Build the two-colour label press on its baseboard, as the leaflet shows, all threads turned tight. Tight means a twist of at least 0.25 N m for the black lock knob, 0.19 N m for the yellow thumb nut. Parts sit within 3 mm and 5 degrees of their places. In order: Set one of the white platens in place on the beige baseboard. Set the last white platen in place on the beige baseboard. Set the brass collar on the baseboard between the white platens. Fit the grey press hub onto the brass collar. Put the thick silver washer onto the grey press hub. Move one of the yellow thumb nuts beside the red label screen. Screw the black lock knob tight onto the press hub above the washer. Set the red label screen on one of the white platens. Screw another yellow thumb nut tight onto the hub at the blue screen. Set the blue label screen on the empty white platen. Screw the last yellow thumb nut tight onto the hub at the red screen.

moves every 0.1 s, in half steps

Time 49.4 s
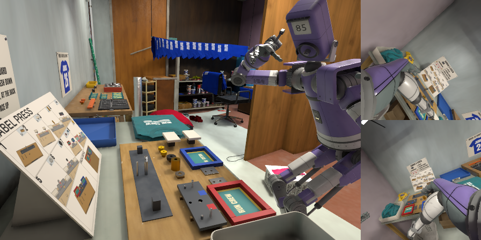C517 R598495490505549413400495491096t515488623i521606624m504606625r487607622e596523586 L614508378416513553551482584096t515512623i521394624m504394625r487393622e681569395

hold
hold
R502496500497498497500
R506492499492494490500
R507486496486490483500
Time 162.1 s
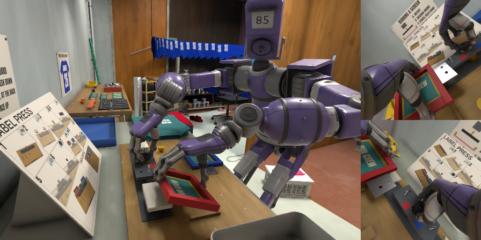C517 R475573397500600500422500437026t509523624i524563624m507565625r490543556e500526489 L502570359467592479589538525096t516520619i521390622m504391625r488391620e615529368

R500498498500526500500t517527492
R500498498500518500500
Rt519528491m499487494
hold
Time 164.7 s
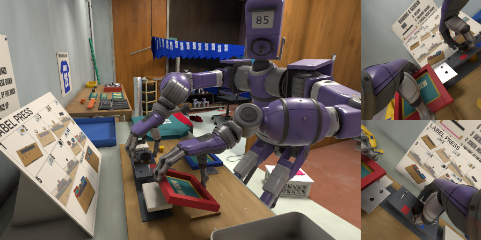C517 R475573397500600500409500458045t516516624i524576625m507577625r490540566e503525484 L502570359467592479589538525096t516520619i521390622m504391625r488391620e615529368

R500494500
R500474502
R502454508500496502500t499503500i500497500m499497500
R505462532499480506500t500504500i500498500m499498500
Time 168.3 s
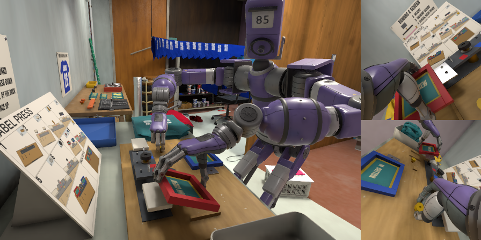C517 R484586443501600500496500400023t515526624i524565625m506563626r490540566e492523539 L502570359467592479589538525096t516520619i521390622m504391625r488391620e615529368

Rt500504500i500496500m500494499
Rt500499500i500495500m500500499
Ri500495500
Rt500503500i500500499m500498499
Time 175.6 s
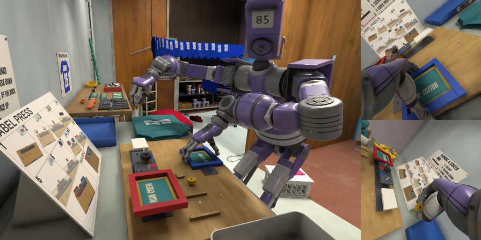C517 R456546463470594483459471414017t514528624i524560625m506560625r490543556e501514564 L523589429501600500595500531096t515524616i521385619m504385620r488383616e590532375

Lt500497502i500502501m500505503r500506503
Lt500496503m500505503r500506503
Lt500501500m500505503r500506503
Lt500497501i500505502m500501500r500501500
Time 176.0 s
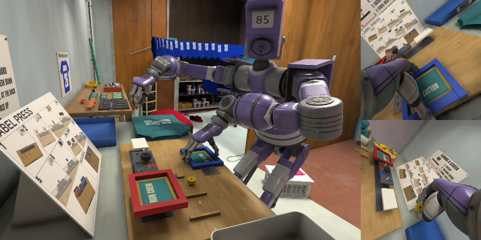C517 R456546463470594483459471414017t514528624i524560625m506560625r490543556e501514564 L523589429500600500595500531096t516523618i521388621m504390624r488390620e590532375

Rt502521493m500488494 Lt499488504i500509504m500503500r500502500
Lt499480506i500513504m500504500r500503501
Lt499479506i500514504m500506501r500502501
Lt499481505m500507501r500503501
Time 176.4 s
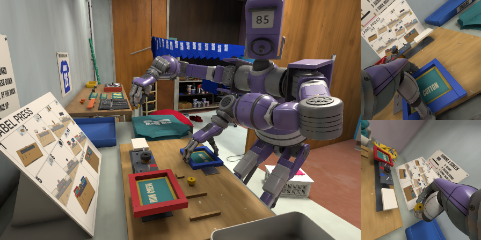C517 R456546463470594483459471414017t514528624i524560625m506560625r490543556e501514564 L523588429501600500595499531096t516520619i521389621m504389623r487389620e590532375

Lt499482505r500505501
hold
L500498500
L500478500
L496454499t498482504r501503501
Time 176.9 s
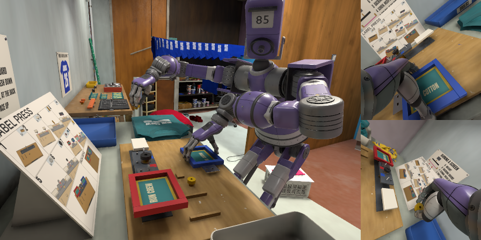C517 R456546463470594483459471414017t514528624i524560625m506560625r490543556e501514564 L523585429501600500595499531096t516520619i521389621m504390623r487390620e590531374

L480438500
L458436505
L428450507e451466521
L408466510e439474532
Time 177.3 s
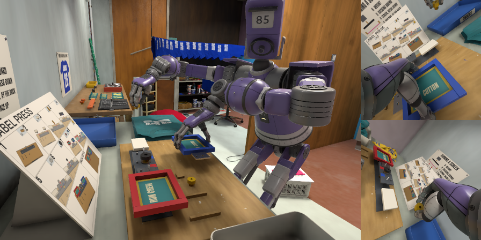C517 R456546463470594483459471414017t514528624i524560625m506560625r490543556e501514564 L512574430501600500595499531096t516519619i521389621m504389623r488389620e583524377

L400478511t497484504i499515505m500508501r500505501e437484538
L398480510500502502500e439490542
L398480510e439492548
L400480509r501503501e443492549
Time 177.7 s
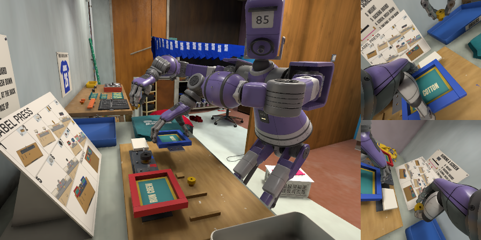C517 R456546463470594483459471414017t514528624i524560625m506560625r490543556e501514564 L490570432501600500595499530096t516520619i521389621m504390623r487390619e570522386

L398480510e442490555
L396480510
L402480509
L414486508
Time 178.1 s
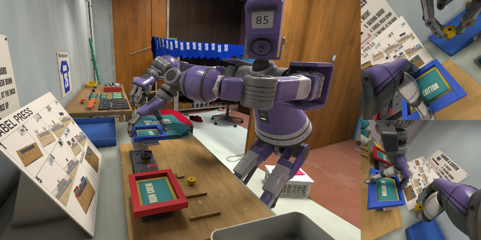C517 R456546463470594483459471414017t514528624i524560625m506560625r490543556e501514564 L469566434501600500595499530096t515520619i521389621m504389623r488389619e558520399

L442504504
L470520502t497485503m501508501r500504501
L490518500
Rt503521494i498491497
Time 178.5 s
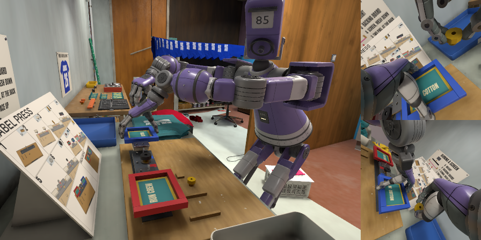C517 R456546463470594483459471414017t514528624i524560625m506560625r490543556e501514564 L463568435501600500595499530096t515519619i521388621m504389623r488389619e553521406

R500500500
hold
hold
L500504498502500500500
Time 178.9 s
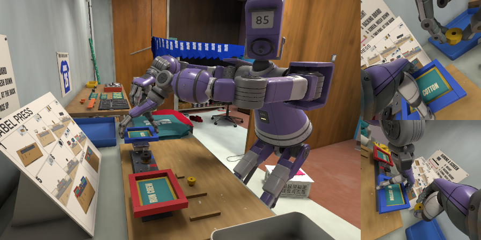C517 R456546463470594483459471414017t516528625i523561625m506559625r490543556e501514564 L463569435500600500595500530096t515519619i521388621m504389623r488389619e553522406

Rt500521493 L502508498502498498500
L502510498t497487503i500516504
L500510500
L500510500
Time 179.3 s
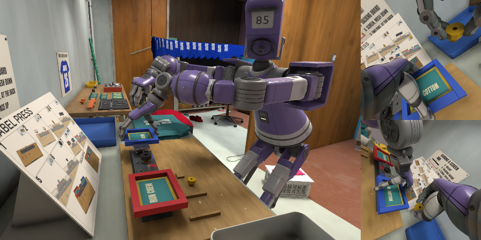C517 R456546463470594483459471414017t516528624i523561625m506559625r490543556e501514564 L463571434501600501595499531096t515520619i521389621m504389623r488389619e553523406

L500510500
hold
hold
hold
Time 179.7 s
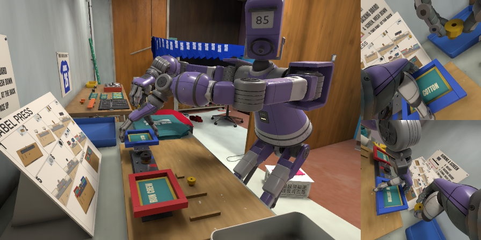C517 R456546463470594483459471414017t516528624i523561625m506559625r490543556e501514564 L463572434501600501595499531096t515520619i521389621m505390623r488389619e553523406

L500512500
L500522500t498487503r500505502
L500522500
L500514500t497490503i499511504m500506502r500504501e502500500
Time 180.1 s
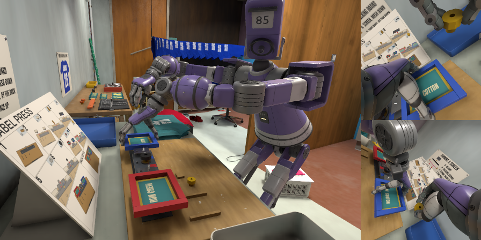C517 R456546463470594483459471414017t516528624i523561625m506559625r490543556e501514564 L463576435501600501595499531096t515520619i522390621m505390623r488390619e553525406

Lt499497501i500504501m500502500r500501500
Rt499521493m500489495 Lt500501500i500499500m500499500r500499499
L500500500t500501499i500499499m500498499r500498499
Lt500502499i500498499m500498499r500498499
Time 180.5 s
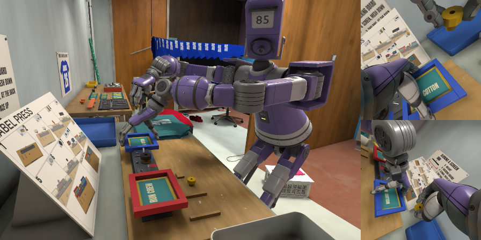C517 R456546463470594483459471414017t515528624i523560625m507560625r490543556e501514564 L463576434501600501595498531096t515522618i521387620m504388622r488388618e553525406

Lt499502498i500498498m500498498r500497498
Lt500504497i500494496m500494495r500494496
Lt499506496i500492495m500491494r500491494
L502496500t498504497
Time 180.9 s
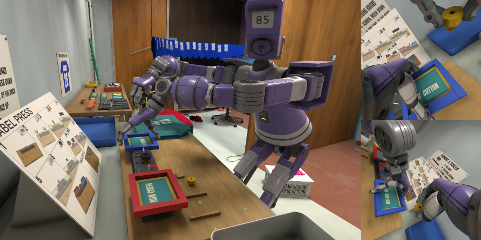C517 R456546463470594483459471414017t514528624i523560625m507560625r490543556e501514564 L463576434501600501595499531096t514527615i521381616m504381617r488381614e553525406

L509480494500496502500t500502498
L522466481501490504500i500499499
L549474461500480508500
L571490442499470513500t501500500
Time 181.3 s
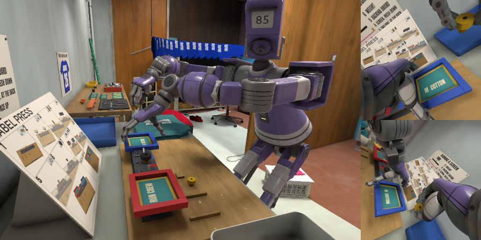C517 R456546463470594483459471414017t514528624i523560625m507560625r490543556e501514564 L470571429496600500591503540096t515528614i522379615m504378616r488378612e557523400

L584502433499464515500e565500422
L585504430499462515500
L584504435499464515500
L584504435499464515500
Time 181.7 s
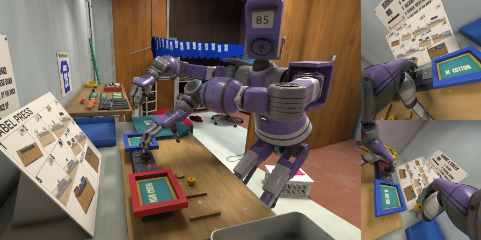C517 R456546463470594483459471414017t514528624i523560625m507560625r490543556e501514564 L488571414485599497576514563096t515528614i522379614m504378616r488378612e571524385

L584504433499464515500e568510453
L585504430499462513500e568504457
L587504430497462513500e568508463
L584504433497464513500e569512467
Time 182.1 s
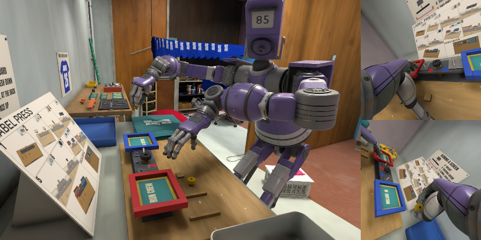C517 R456546463470594483459471414017t514528624i523560625m507560625r490543556e501514564 L505572400475596490555522581096t515528614i522379614m504378616r488378612e586526376

L584506435499464515500e571512470
Rt502521493 L577506440499466513500e564510476
L554518458500476508500e546512486
L526528478499488504500
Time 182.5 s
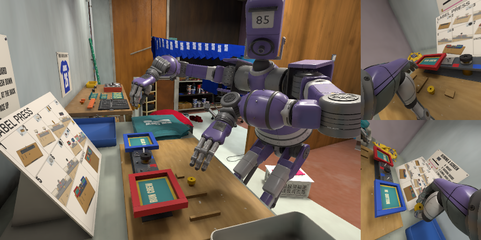C517 R456546463470594483459471414017t515528624i523561625m507560625r490543556e501514564 L519574389469594485535526590096t515528614i521379614m504378616r488378612e599529371

L510522490
L503510497
hold
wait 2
Lt500499501i500502501m500501500r500501501
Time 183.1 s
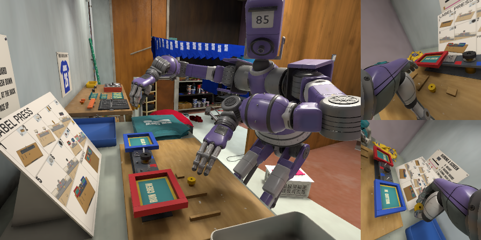C517 R456546463470594483459471414017t515528624i523561625m507560625r490543556e501514564 L519576388469594484534527590096t515528614i522379615m504378616r488378612e600530370

Lt500494504i501507505m500505503r499518504
Lt501489507i502512508m501510506r500563495
Lt497486508i502508506m502513508r502576469
Lt499489506i501510506m502511507r503558452
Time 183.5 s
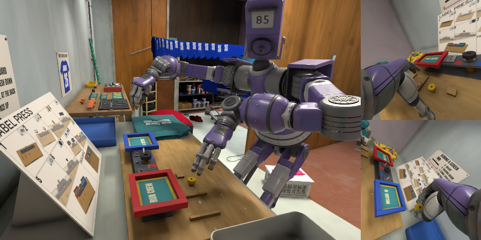C517 R456546463470594483459471414017t515528624i523561625m507560625r490543556e501514564 L519576388469594484534527590096t514516621i523389622m506389623r488449597e600530370

Lt501494503r503523459
Lt502498501r501505484
Lr500501494
L498500498502498498500t500497501i500506501m500503500r500500497
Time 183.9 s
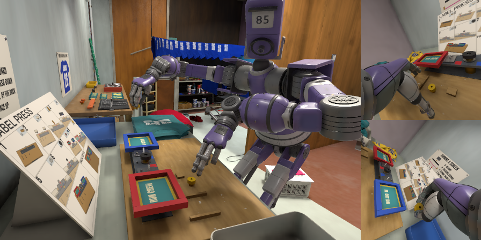C517 R456546463470594483459471414017t515528624i523561625m507560625r490543556e501514564 L519576388470594484534527590096t515513623i523395624m507394625r490460568e600530370

L489506494506498489500t500492501i500512501m500509500
L480510492512500479500t500488501i500514501m500512500
L471514490514500472500t500489501i500512500m500512500
L469516490516500470500t499488500i500511500m500512500
